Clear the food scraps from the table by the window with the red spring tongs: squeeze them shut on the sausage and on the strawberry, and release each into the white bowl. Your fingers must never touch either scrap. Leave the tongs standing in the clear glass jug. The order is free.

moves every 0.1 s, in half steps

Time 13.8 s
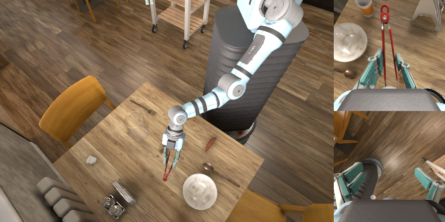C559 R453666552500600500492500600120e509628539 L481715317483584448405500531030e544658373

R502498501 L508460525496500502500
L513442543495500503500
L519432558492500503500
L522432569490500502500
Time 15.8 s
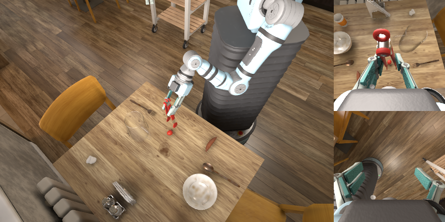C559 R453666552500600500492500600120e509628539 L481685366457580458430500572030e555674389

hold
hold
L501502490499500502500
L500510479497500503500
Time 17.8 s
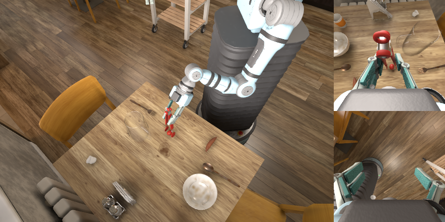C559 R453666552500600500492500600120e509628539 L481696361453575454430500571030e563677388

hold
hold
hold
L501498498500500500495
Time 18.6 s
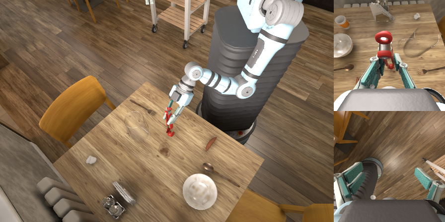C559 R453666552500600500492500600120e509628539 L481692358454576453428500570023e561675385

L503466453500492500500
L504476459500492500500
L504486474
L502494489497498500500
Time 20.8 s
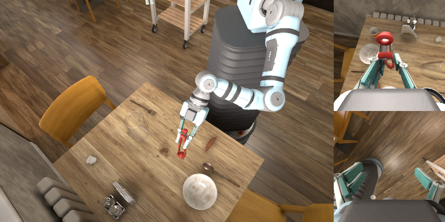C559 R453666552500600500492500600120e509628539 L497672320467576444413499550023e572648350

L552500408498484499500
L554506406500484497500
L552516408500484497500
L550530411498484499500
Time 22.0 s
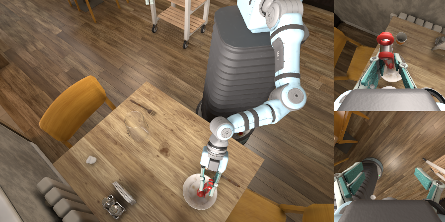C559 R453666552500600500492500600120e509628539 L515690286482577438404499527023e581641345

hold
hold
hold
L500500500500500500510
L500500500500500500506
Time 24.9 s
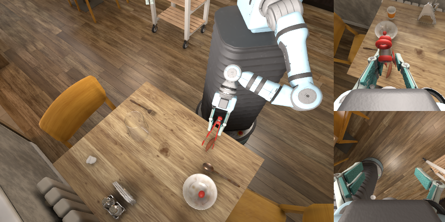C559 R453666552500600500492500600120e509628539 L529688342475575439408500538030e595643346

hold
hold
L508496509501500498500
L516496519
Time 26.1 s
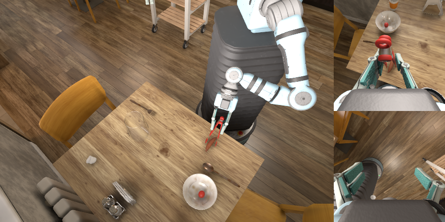C559 R453666552500600500492500600120e509628539 L533695347477577441407501537030e601655355

L502500501
hold
L500498500502500501490
L500498500502500501490
L500500500500502500490
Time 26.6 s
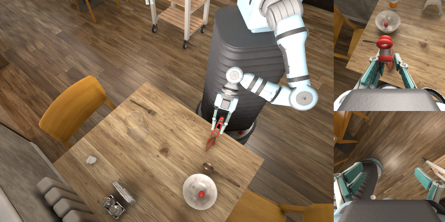C559 R453666552500600500492500600120e509628539 L533696347476578442407500538022e601654354

L500500500498500499492
hold
L502498501500500500500
L502498501502500501504
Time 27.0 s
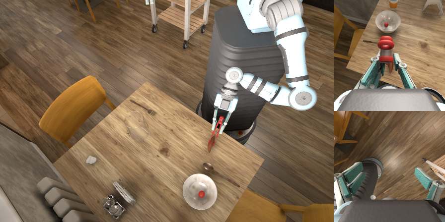C559 R453666552500600500492500600120e509628539 L533696347477578441407501538021e601654355

L500498500500500500500
L500496500
L497484497
L492472493
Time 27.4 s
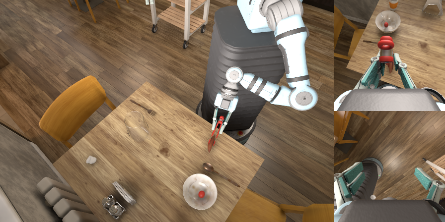C559 R453666552500600500492500600120e509628539 L533694347477578441407501538021e600653353

L480462483499498502500
L471460472
L471468472499498502500
L476478479
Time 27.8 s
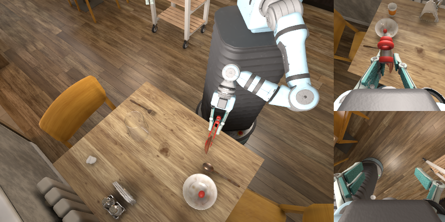C559 R453666552500600500492500600120e509628539 L528687342477578441407500536021e593644347

L486488488
hold
hold
hold
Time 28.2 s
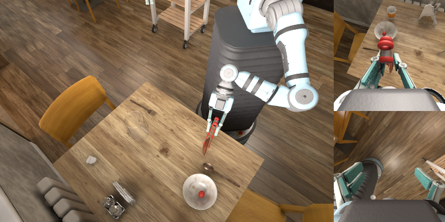C559 R453666552500600500492500600120e509628539 L526685341477577441407500536021e592643346

hold
L485490487500498500500
L468482470
L450474454500498500500
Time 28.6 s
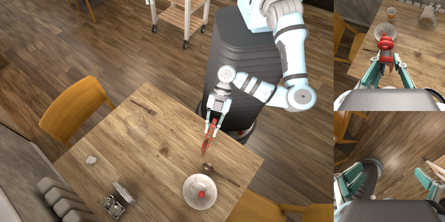C559 R453666552500600500492500600120e509628539 L523684338478578441406500535021e590643346

L436466440499498502500
L433460427497496503500
L441458421
L458456414495498503500
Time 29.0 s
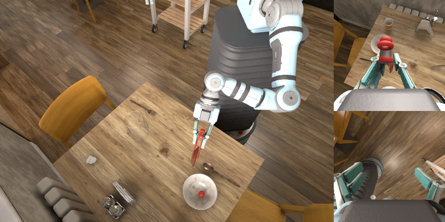C559 R453666552500600500492500600120e509628539 L509676323480579441405501533021e578646347

L479456408495496503500
L498460401496496502500
L512470400496496502500
L517504412496496502500
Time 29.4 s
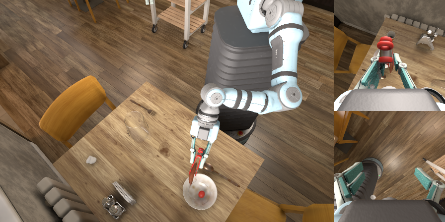C559 R453666552500600500492500600120e509628539 L507669301481578440405500530021e576637344

L517540428497496500500
L513558454497496500500
L505562478
L502548494498498499500
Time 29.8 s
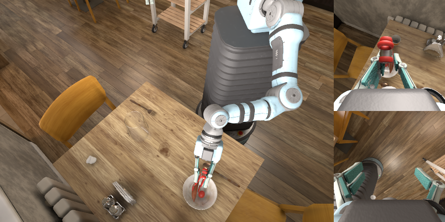C559 R453666552500600500492500600120e509628539 L510680290482577438404500527021e577641345

L502534501
L502518504
hold
hold
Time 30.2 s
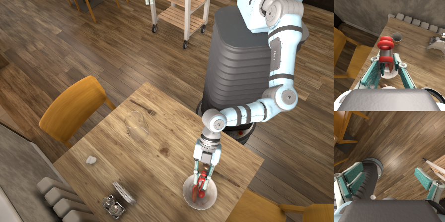C559 R453666552500600500492500600120e509628539 L510685290483577438404500527021e576644346

hold
L500500500500500500510
L500498500500500500507
hold
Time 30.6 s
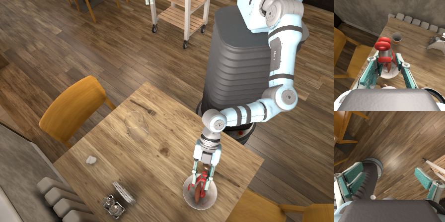C559 R453666552500600500492500600120e509628539 L510685290483577438404500527030e576644346

hold
hold
hold
L502496501
L500478503500504500500
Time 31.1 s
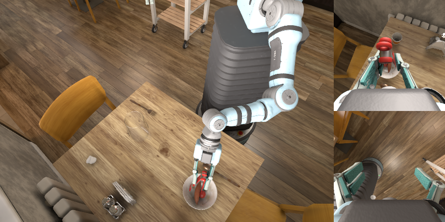C559 R453666552500600500492500600120e509628539 L510685290483577438404500527029e576643346

L497456503500508500500
L496430505499514502500
L491412508499518502500
L482404518500520500500
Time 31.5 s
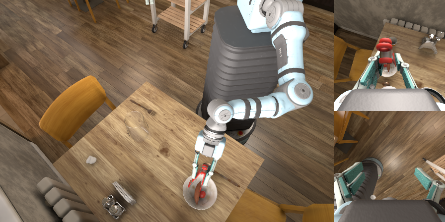C559 R453666552500600500492500600120e509628539 L508669292476577440407500537029e580632342

L474404528500520500500
L462412538500520500500
L450424549500520500500
L439442559500522500500
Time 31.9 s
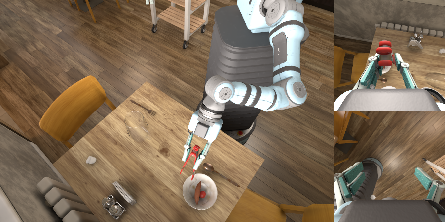C559 R453666552500600500492500600120e509628539 L501653299469577444413500549029e574630341

L432458568499522502500
L426476574499520502500
L425488575499520502500
L427496577499522502500
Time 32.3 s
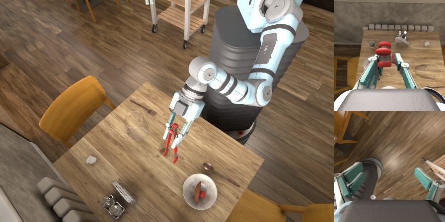C559 R453666552500600500492500600120e509628539 L484647317460577450423501564029e556639350

L425500578500522503500
L428504575502520501500
L427504577502522501500
L427504577499522502500
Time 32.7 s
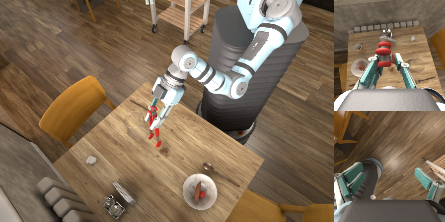C559 R453666552500600500492500600120e509628539 L468648333452577458434500575029e540644364

L429502576499522502500
L429502576500520503500
L431502575500520503500
L432502573502520501500
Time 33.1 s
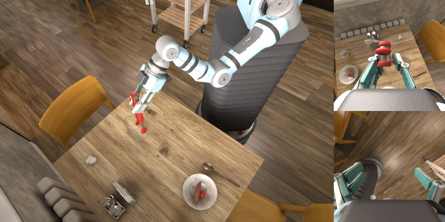C559 R453666552500600500492500600120e509628539 L454649348447577464444501583029e529644378

L435502570502520501500
L444502560500518503500
L457502547500514503500
L470502535502510501500
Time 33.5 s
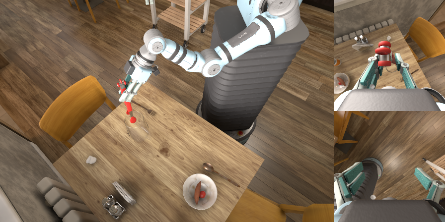C559 R453666552500600500492500600120e509628539 L441650362443577472456501590029e522641388

L479500524502508501500
L491498511
L499498502
hold
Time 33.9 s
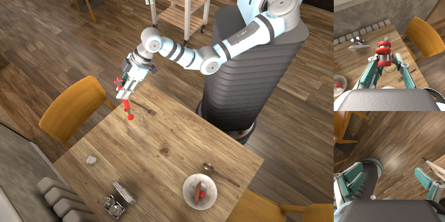C559 R453666552500600500492500600120e509628539 L439650365442577473459500591029e521640390

hold
L513512498499500504490
L524528497498500506490
L528554498498500506490
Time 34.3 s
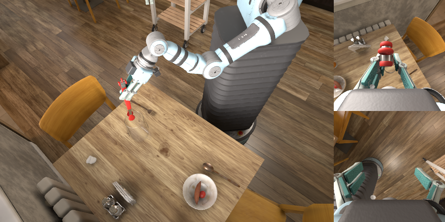C559 R453666552500600500492500600120e509628539 L442654364439575473459500591020e524645389

L527572499496500507490
L520584501497500510500
L515590505497500510500
L513588506495500509500
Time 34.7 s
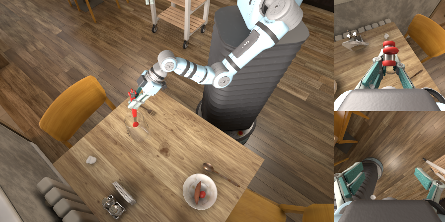C559 R453666552500600500492500600120e509628539 L446673365434569471459499591013e535659389

L513582506495500509500
L512570505496500507500
L510560503498500506500
L506552502
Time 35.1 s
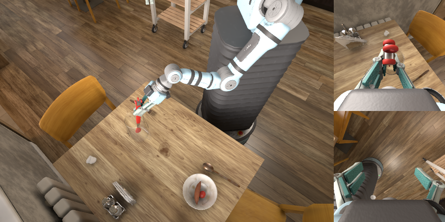C559 R453666552500600500492500600120e509628539 L448688366430565469459499591013e544668391

L502542501
L500530500
L500522500
hold
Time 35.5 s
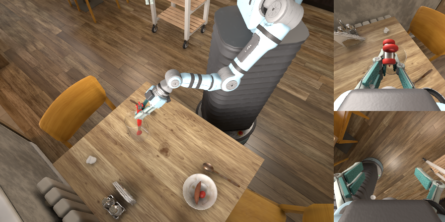C559 R453666552500600500492500600120e509628539 L447694365431565469459500591013e546670392

hold
hold
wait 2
L500500500499500502540
L500500500499500502540
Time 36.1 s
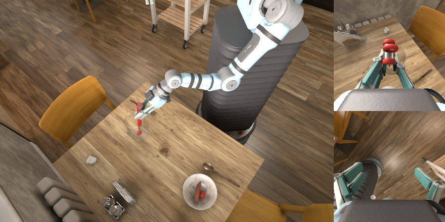C559 R453666552500600500492500600120e509628539 L447694365430565469459500591014e546670392

L502500501500500500540
L503500500500500500540
L501500498500500500533
hold
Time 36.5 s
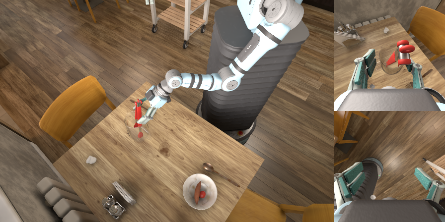C559 R453666552500600500492500600120e509628539 L448694366430564469459500591071e546670392

L502496501
L512482508
L526466512
L543446518
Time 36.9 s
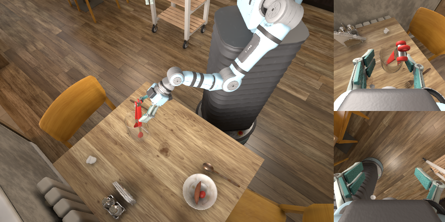C559 R453666552500600500492500600120e509628539 L450690367430564469459499591075e548671392

L554432526
L562426529
L563428528
L566430530
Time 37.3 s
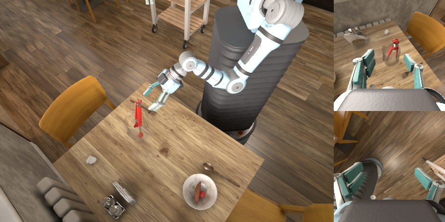C559 R453666552500600500492500600120e509628539 L464675373430564469459499591075e553673391

L566434530
L557444525
L546454521
L532468515
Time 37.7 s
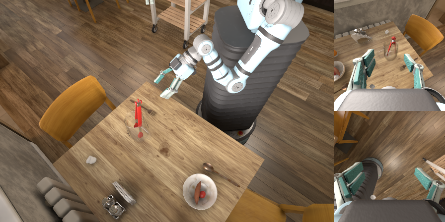C559 R453666552500600500492500600120e509628539 L476662379430564469459499591075e552674392

L522478511
L510488506
hold
hold
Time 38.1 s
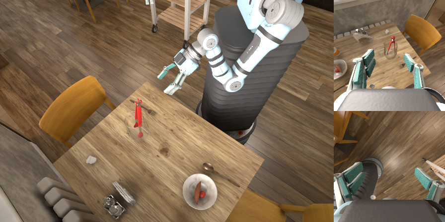C559 R453666552500600500492500600120e509628539 L479659380430564469459499591075e551673393

hold
hold
hold
hold
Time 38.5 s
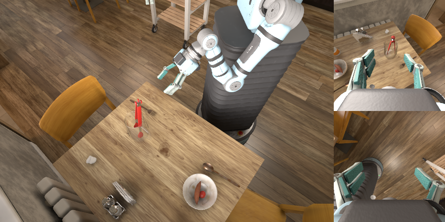C559 R453666552500600500492500600120e509628539 L479659380430564469459500591075e551673393

hold
hold
hold
hold
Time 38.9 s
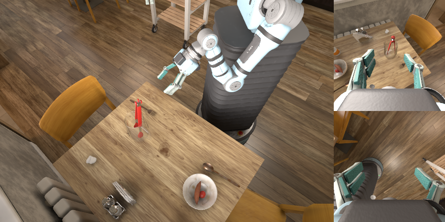C559 R453666552500600500492500600120e509628539 L479659380430564469459500591075e551673393

done
